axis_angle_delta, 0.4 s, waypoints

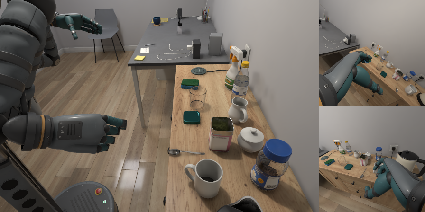R 230 -409 280, 52 39 -76, 70 -71 11, 37, tips 16 9 118, 16 79 110, 6 44 75, -10 40 66, -22 39 60. L 401 63 382, 16 -86 -49, -99 -15 -6, 96, tips 15 12 123, 21 -106 124, 4 -106 125, -13 -107 122, -28 -104 102. Camera 137 -755 590, 47 64 -61, 77 -63 -7

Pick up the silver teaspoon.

right position: 6.8 -0.9 -3.5; rotation: -0.53 0.06 0.84 29.1; gripper: 1.5; thumb: 0.2 1.7 -1.2; index: 0.2 -1.1 -0.2; middle: 0.0 0.0 0.0; ring: 0.0 0.0 0.0; little: 0.0 0.0 0.0
left position: 0.0 0.0 0.0; rotation: -0.10 -0.99 -0.12 0.1
